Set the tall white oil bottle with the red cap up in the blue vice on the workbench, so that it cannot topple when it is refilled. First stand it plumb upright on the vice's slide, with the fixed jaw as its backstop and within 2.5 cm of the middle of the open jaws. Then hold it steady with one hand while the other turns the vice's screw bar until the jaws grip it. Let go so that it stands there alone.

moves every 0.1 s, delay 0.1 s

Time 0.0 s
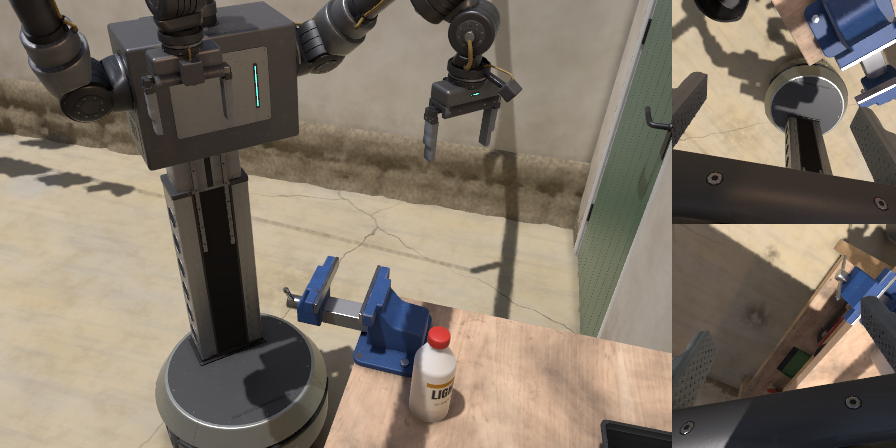C537 R440620480500600500588500547110e372540490 L553635483500600500412500453110e546563546

hold
L499505496498502500500
L499512489495504499500
L498521481491507499500
L497527474488510498500
L496530471486511498500
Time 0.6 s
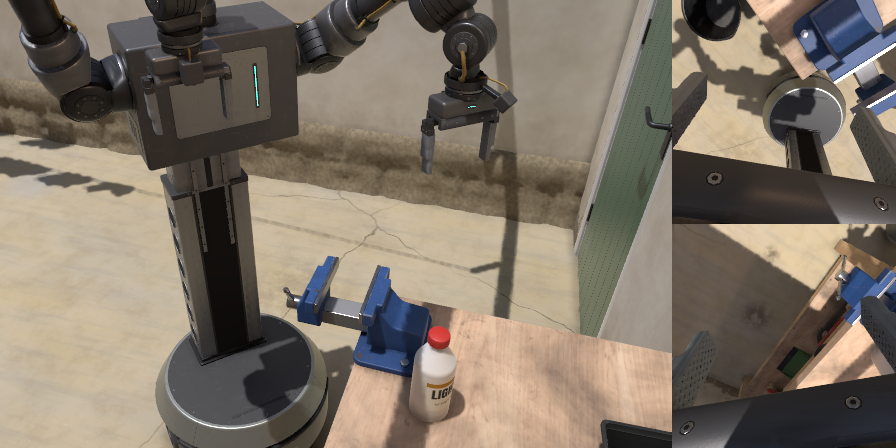C537 R440620480500600500588500547110e372540490 L553641478501600491408497460110e549566547

L495531470486512498500e524528500
L495531470485512498500
L495531470485512498500
L496530470485511498500
L495531470485511498500
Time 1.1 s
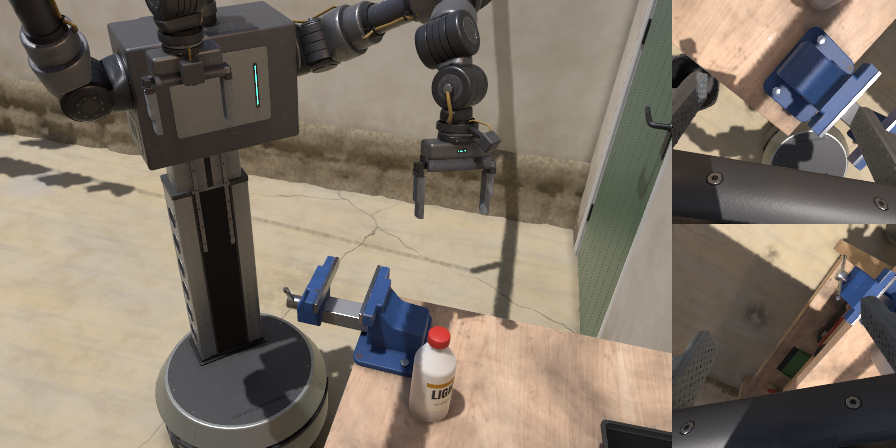C537 R440620480500600500588500547110e372540490 L550657462500594467402494481110e560579546

L495531471485512498500
L495531471486512498500
L495531471486512498500e510530495
L495531470485512498500e509531495
L495529472485511498500
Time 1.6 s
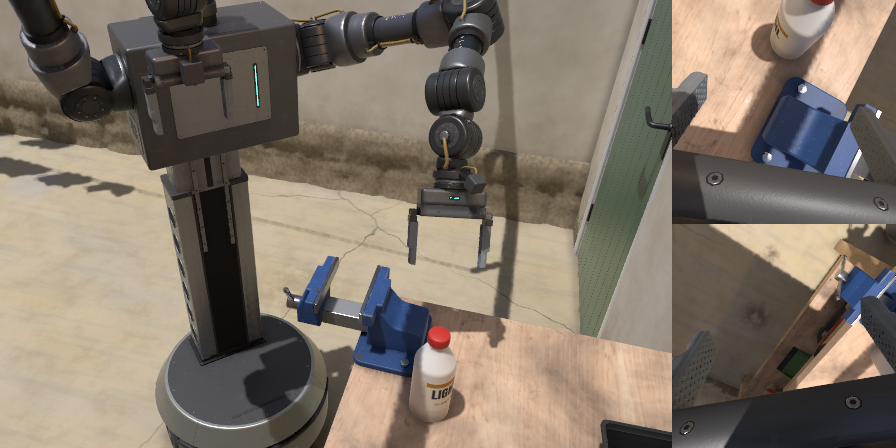C537 R440620480500600500588500547110e372540490 L547673447494584445400495504110e566595543

L494527473486511498500
L495523478488509499500
L497517484491507499500
L499510490494504499500
hold
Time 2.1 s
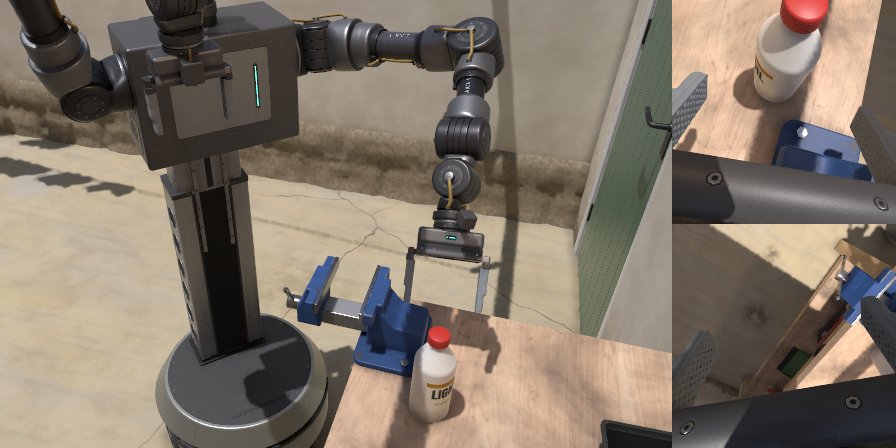C537 R440620480500600500588500547110e372540490 L545685436486572432402500520110e569610540

hold
hold
hold
L497509489
L495518478
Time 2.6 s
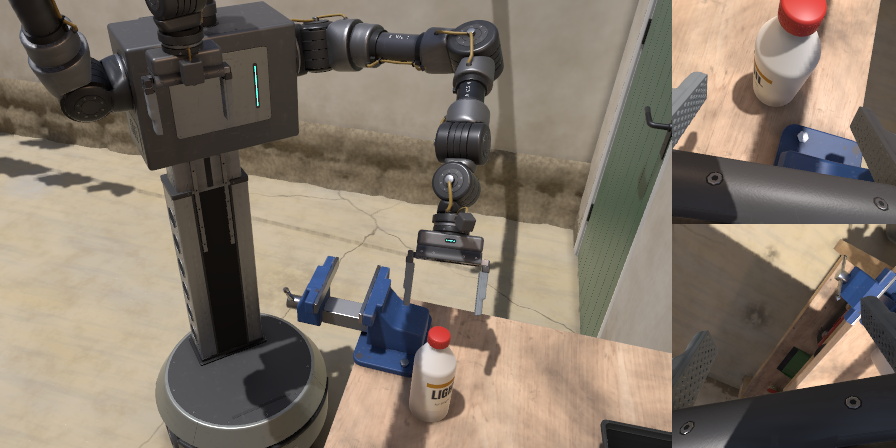C537 R440620480500600500588500547110e372540490 L545685435486570430402500520110e569611540

L493525469
L493525466e477520467
L493522471500500500500
L495516479
L497512485
